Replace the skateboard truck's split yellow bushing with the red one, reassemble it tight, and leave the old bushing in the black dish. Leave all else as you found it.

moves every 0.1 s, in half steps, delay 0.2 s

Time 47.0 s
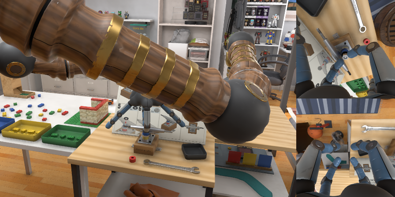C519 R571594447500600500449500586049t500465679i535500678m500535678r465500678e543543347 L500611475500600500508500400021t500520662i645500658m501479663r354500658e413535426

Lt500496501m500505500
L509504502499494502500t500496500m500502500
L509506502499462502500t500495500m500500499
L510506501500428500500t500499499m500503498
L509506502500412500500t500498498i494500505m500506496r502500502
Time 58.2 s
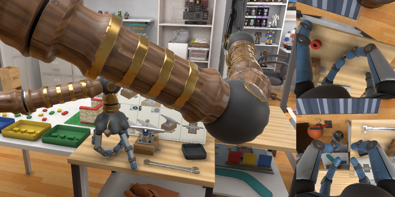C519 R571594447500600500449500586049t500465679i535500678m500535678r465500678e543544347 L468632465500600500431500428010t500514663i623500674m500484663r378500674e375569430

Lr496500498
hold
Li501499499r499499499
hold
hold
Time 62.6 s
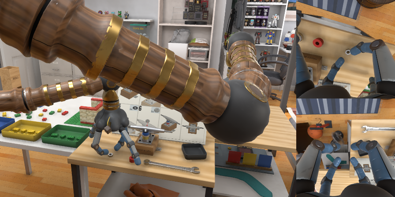C519 R571594447500600500449500586049t500465679i535500678m500535678r465500678e543544347 L468628465500600500431500428031t500531664i640500660m500480670r362500661e376569430

L523446509500506500500m500496502
L525448511500506503500m500496502
L525452511500504503500m500496502
L523456509500504500500m500496502
L520460507500504500500m500496502e481486526
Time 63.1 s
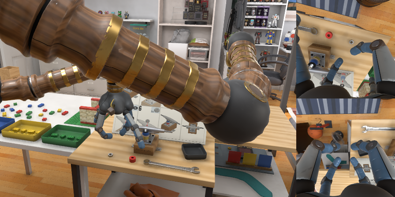C519 R571594447500600500449500586049t500465679i535500678m500535678r465500678e543544347 L473612468500600500428500431037t500531664i640500660m500475673r362500661e380562434

L518466507500504500500m500497502
L516472509500504500500m500497501
L516476506m500498501
L512482502m500498501
Lt500501501
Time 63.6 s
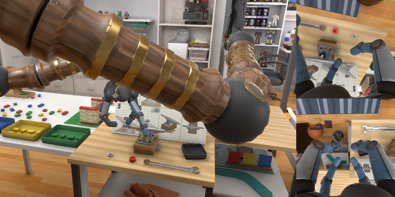C519 R571594447500600500449500586049t500465679i535500678m500535678r465500678e543543347 L477602470500600500426500433042t500531664i640500660m500470676r362500661e386554438

Lt500501502m500499501
L503502500t500501502m500499501
Lt500501502m500499501
Lt500504504i499500501m500495502r500500501
Lt500521512i492500507m500478507r507500506
Lt500548515i481500513m500460507r518500512
Lt500559510i475500515m500444503r525500515
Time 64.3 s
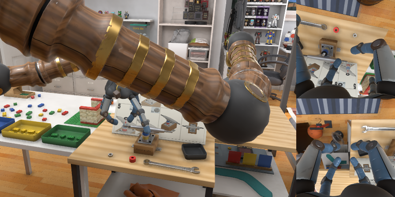C519 R571594447500600500449500586049t500465679i535500678m500535678r465500678e543543347 L478600471500600500426500433047t500533668i640500661m500467678r361500661e387553439

Lt500553499i477500512m500456498r522500512
Lt500529496m500464494
Lt500513497m500478495
Lt500502499i498500501
Lt500502499
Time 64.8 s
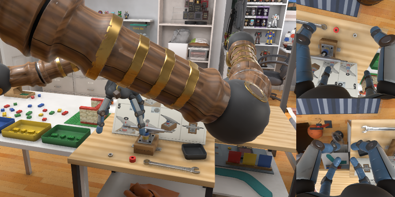C519 R571594447500600500449500586049t500465679i535500678m500535678r465500678e543543347 L478600471500600500426500433183t500606680i612500678m500404682r388500678e387553439

L506502500t500496499i497500500m500501499r503500500
L516504506500502500500t500486499i492500500m500507499r508500500
L531506513500506500500t500488500i488500500m500511499r512500500
L544510519500508500500t500491500i488500500m500511500r511500500
L552510526500510500500t500495500i489500500m500511500r511500500
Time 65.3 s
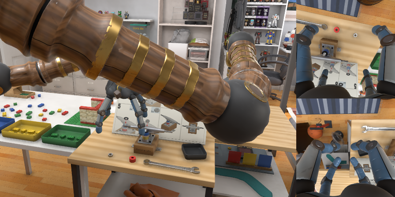C519 R571594447500600500449500586049t500465679i535500678m500535678r465500678e543543347 L479600471500600500425500434189t500602679i606500679m500394679r394500679e388552439

L563512530500516500500i489500500m500512500r511500500
L572516535501518498500t500496500i488500500m500511500r511500500
L568522531501514498500t500495500i488500500m500512500r511500500
L561526531503510497500t500493500i488500500m500512500r511500500
L552532526504508495500t500492500i488500500m500512500r511500500
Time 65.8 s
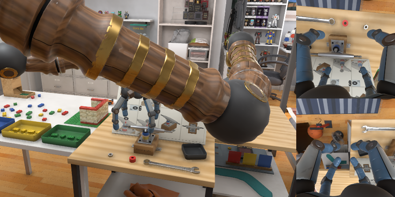C519 R571594447500600500449500586049t500465679i535500678m500535678r465500678e543543347 L493603478499600499418499443159t500591679i587500679m500413679r412500679e404535436

L537538518505504497500t500491500i488500500m500512500r511500500
L486566520503494503500t500491500i488500500m500512500r512500500
L502542507503498500500t500491500i488500500m500512500r512500500
L651426458505526470500t500491500i488500500m500512500r512500500
L530510502503504497500t500490500i488500500m500512500r512500500
